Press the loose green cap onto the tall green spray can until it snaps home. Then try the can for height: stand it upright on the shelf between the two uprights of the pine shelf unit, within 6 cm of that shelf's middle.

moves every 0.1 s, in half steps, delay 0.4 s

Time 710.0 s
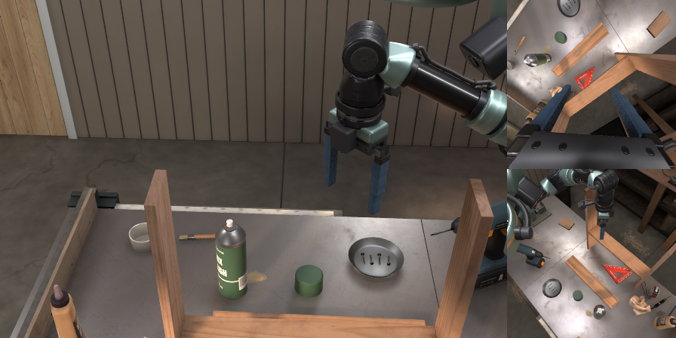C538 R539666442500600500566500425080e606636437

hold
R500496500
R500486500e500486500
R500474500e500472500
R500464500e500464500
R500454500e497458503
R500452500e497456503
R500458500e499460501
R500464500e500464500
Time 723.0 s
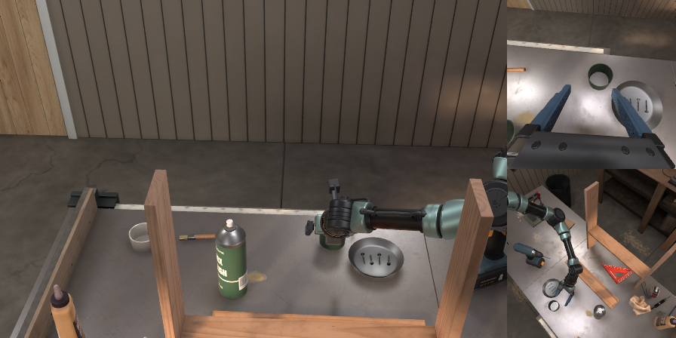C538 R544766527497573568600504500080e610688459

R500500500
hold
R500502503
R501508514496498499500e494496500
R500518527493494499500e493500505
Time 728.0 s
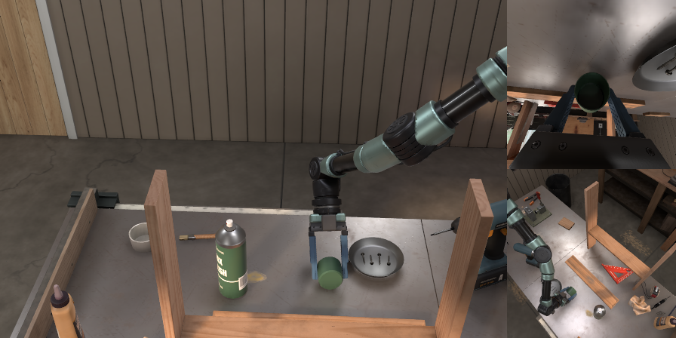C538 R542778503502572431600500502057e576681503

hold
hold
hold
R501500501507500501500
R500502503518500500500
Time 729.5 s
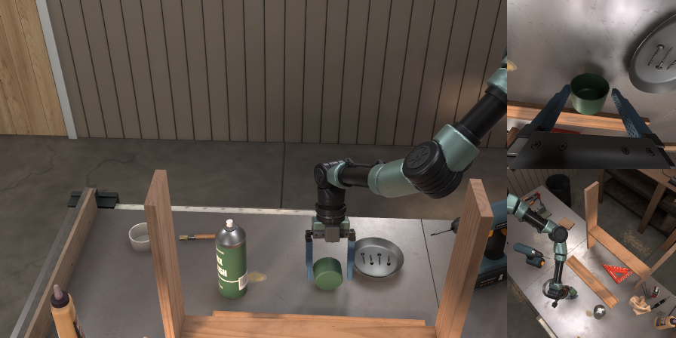C538 R542779504500595469600500502080e580678475

R500502506540500501500
R502500504537500501500
R502500504537500501500e533504478
R500500503538500499500
R499498501540500501500
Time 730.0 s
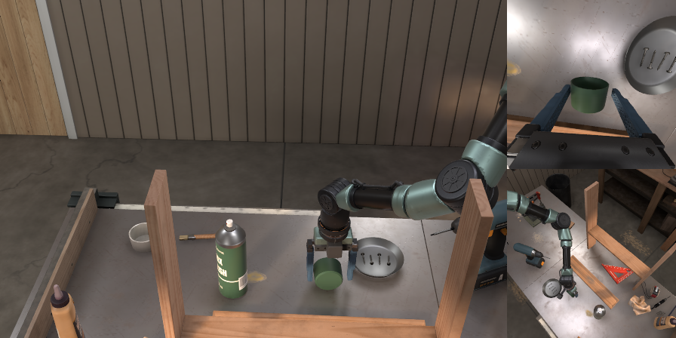C538 R542779505500600507600500502080e591677460

R499498504538500502500
R500498503538500502500
R500496503538502502500
R500498503537502501500
R502498504537502501500
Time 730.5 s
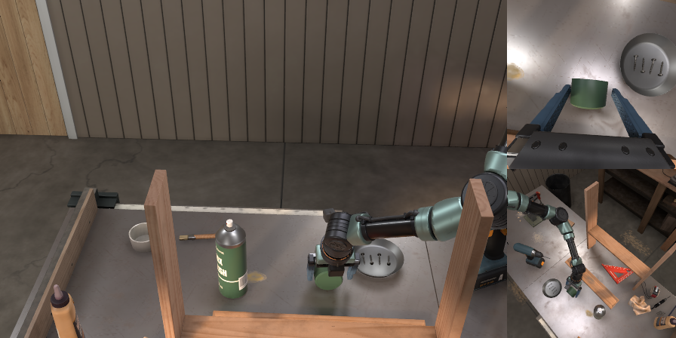C538 R542779506499589545600500503080e603681455

R502498504531500501500
R500498503524500500500
R500498500513500501500
hold
R500500500
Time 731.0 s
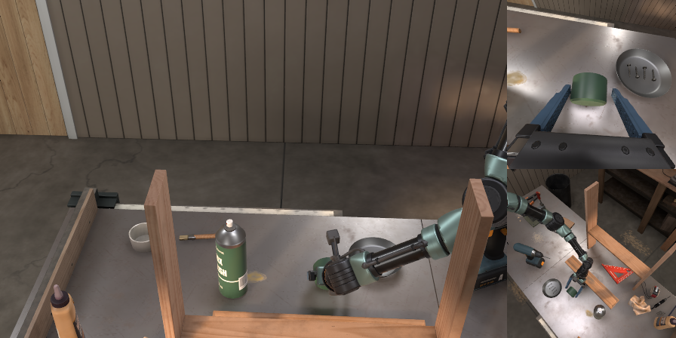C538 R542778506498570571600500502080e603686462

hold
hold
R496500499
R491500498500500500476
hold
hold
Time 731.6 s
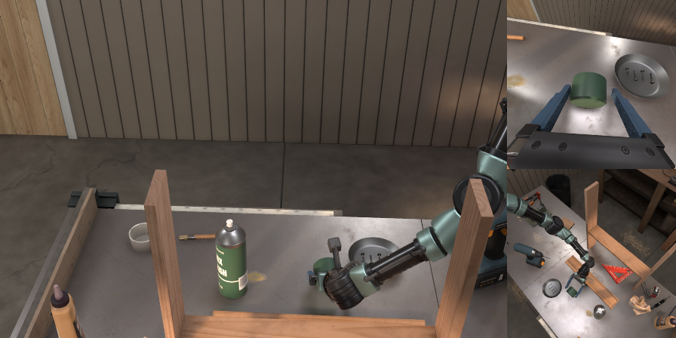C538 R543778507498564577600500502080e600688466

hold
hold
hold
hold
R494488497489504501497
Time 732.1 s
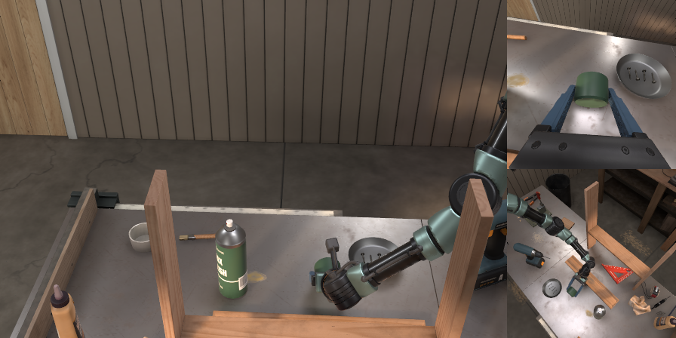C538 R541778506498564576600500502060e598687466

R490474496475510501500
R490466496468510503500
R490464496465510503500e503460449
R488464495465512503500
R488464495465512503500
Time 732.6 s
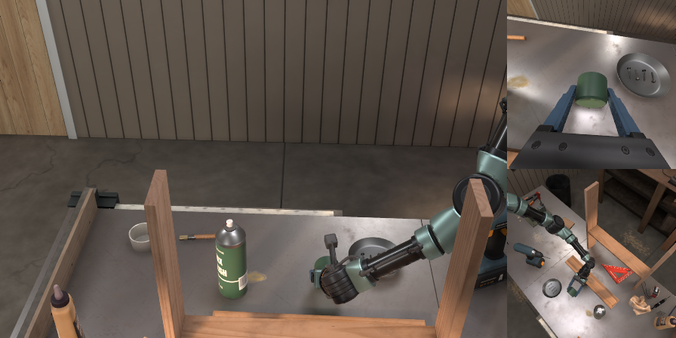C538 R540775506500571570600501498058e601685462

R487462496466510505500
R486462495466512505500
R486462495465512503500
R486462495465510503500
R486462495465510503500e448452507
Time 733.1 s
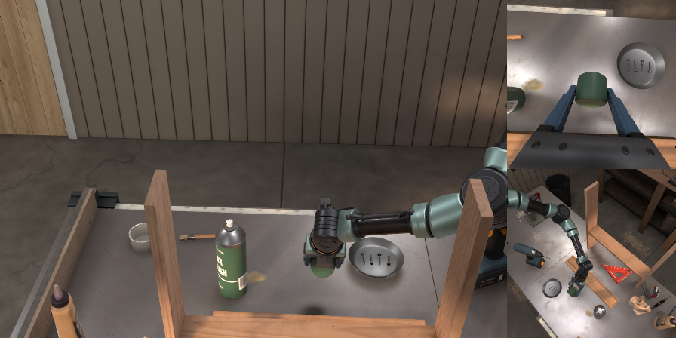C538 R537765505503591542599503487058e597674451

R484462494466512505500
R480456495468516509500
R477452496472520513500
R476450494474522514500
R476450494471520514500
